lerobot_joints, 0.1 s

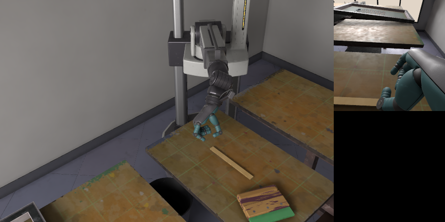R joints -6 97 98 153 56 -94, 785 22 991, 50 27 -82, 48 -88 0, 15, tips 17 24 104, 17 71 105, 6 37 87, -9 31 78, -18 32 70. Torso joints 573. Camera 1698 13 1864, -77 -12 -62, -11 99 -5
{"j1.pos": -5.8, "j2.pos": 97.3, "j3.pos": 98.5, "j4.pos": 152.8, "j5.pos": 55.5, "j6.pos": -94.0, "grip.pos": 16, "thumb_x.pos": 17.1, "thumb_y.pos": 24.1, "thumb_z.pos": 103.7, "index_x.pos": 17.1, "index_y.pos": 71.1, "index_z.pos": 105.2, "middle_x.pos": 6.2, "middle_y.pos": 36.6, "middle_z.pos": 87.0, "ring_x.pos": -8.6, "ring_y.pos": 31.3, "ring_z.pos": 78.2, "little_x.pos": -18.3, "little_y.pos": 31.8, "little_z.pos": 70.2, "t1.pos": 573.3}

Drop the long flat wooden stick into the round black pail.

{"j1.pos": -7.9, "j2.pos": 95.8, "j3.pos": 123.8, "j4.pos": 155.4, "j5.pos": 54.0, "j6.pos": -99.2, "grip.pos": 16, "thumb_x.pos": 17.0, "thumb_y.pos": 23.9, "thumb_z.pos": 103.7, "index_x.pos": 16.9, "index_y.pos": 71.3, "index_z.pos": 105.3, "middle_x.pos": 6.2, "middle_y.pos": 36.7, "middle_z.pos": 87.1, "ring_x.pos": -8.7, "ring_y.pos": 31.6, "ring_z.pos": 77.4, "little_x.pos": -18.0, "little_y.pos": 32.0, "little_z.pos": 70.8, "t1.pos": 573.2}
